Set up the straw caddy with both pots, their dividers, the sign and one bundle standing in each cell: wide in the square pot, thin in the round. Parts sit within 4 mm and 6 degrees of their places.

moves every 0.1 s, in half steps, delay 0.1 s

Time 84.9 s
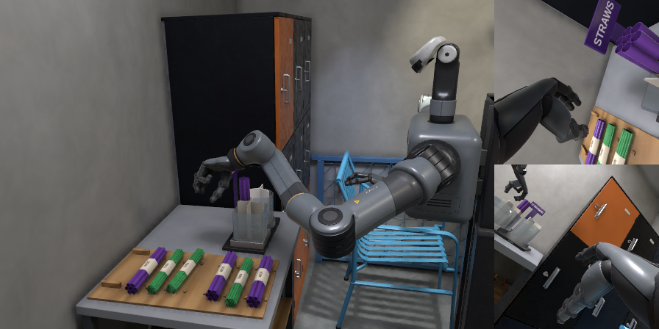C518 R596651621426562527443421523096t517487622i529606623m506607625r482607621e673577656 L461615542455587483570523432041t517482624i526425625m506424624r487460566e538606457

L472556480517476479500
L475558482517476479500
L480558487519476477500
L482562488519476477500
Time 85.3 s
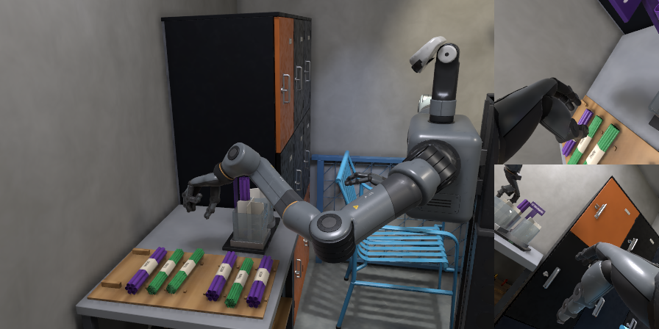C518 R596651621426562527443421523096t517487622i529606623m506607625r482607621e673577656 L455627538473596488584517449041t517482624i526425625m506424624r487460566e538611460

L487564489517476479500
L490564492515478479500
L492562494512482484500e504516509
L497560497508488490500
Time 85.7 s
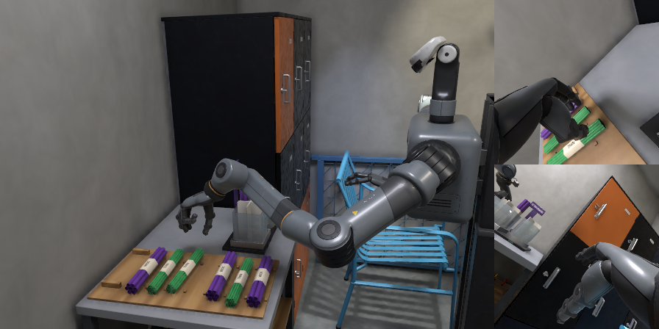C518 R596651621426562527443421523096t517487622i529606623m506607625r482607621e673577656 L453641536491600498594508466041t517482624i526425625m506424624r487460566e540616463

L499536498505494495500
L500512500
hold
hold
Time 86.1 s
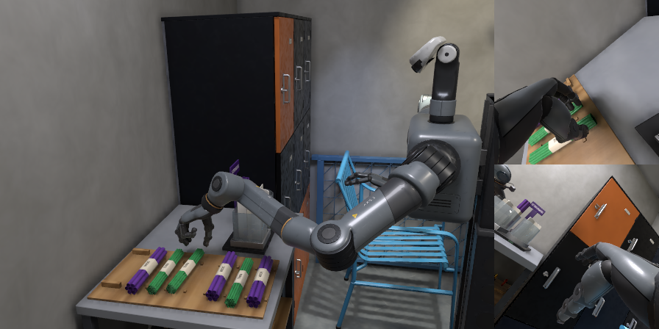C518 R596651621426562527443421523096t517487622i529606623m506607625r482607621e673577656 L453649536497600502596504472041t517482624i526425625m506424624r487460566e540618464

hold
L501522498498502501500t500499500i500501500
L503542497t500494499i500503499m500502499r500500499
L503550497t500498500i500503500m500502500r500500501
L499540498t500497500i500502500r500500501
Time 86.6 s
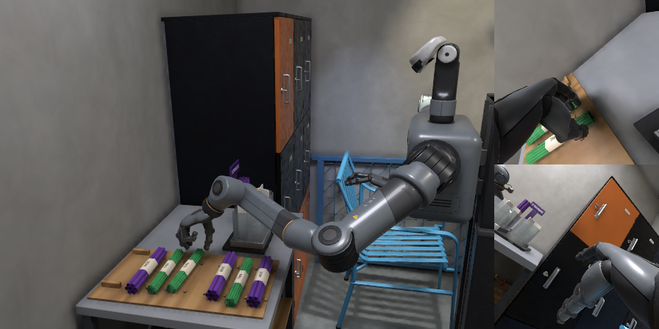C518 R596651621426562527443421523096t517487622i529606623m506607625r482607621e673577656 L453653535496600501596504471039t517481623i526426625m506425624r487460566e541619464

L500524500t500494500i500503500m500503500r500500499
Lt499500500i500501500m500501500r500500499
Li500499500r500501500
Lt500503500i500499500r500500501
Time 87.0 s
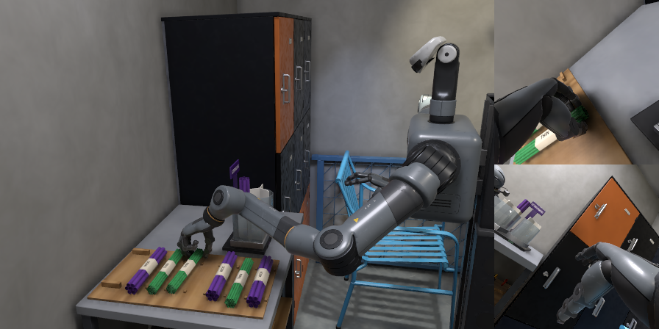C518 R596651621426562527443421523096t517487622i529606623m506607625r482607621e673577656 L453659535496600501596504471031t517476623i526429625m506428624r487460566e543621464

Lt500498500i500503500m500502500
L500500500t500496500i500505500m500504500
L500502500t500496500m500504500
Lt500496500i500505500m500504500
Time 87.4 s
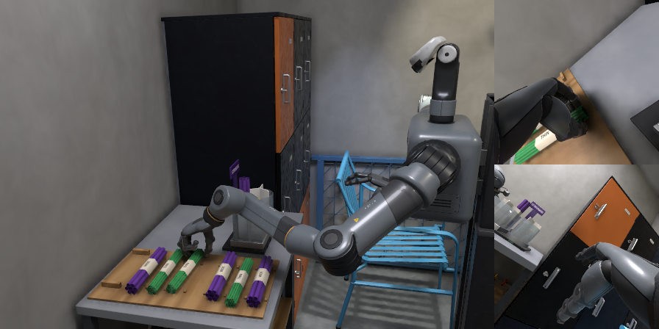C518 R596651621426562527443421523096t517487622i529606623m506607625r482607621e673577656 L453659535496600501596504471031t517477623i526430625m506429624r487460567e543621464

Lt500501500i500499500m500504500
Lt500497500i500502500m500501500
Lt501492498i500504499m500502499r500500498
Lt501486497i499507498m500504498r500500497
L500496500m500505498
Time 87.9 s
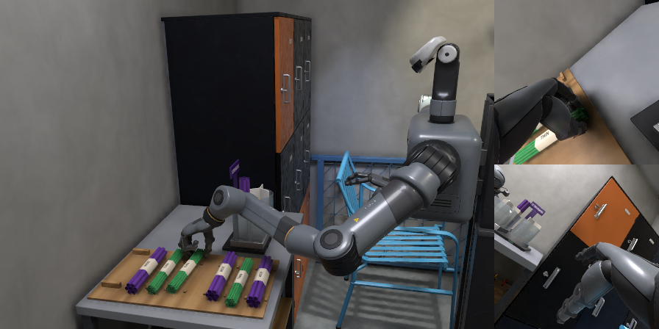C518 R596651621426562527443421523096t517487622i529606623m506607625r482607621e673577656 L453659535496600501596504471027t517476623i525432625m506432624r487460566e543622464

L500472500502500501500t501487497i499507498m500506498r500500497
L500442500506498500500r500500497
L502414499515494500500t502487497
L504398501523492502500r500500497
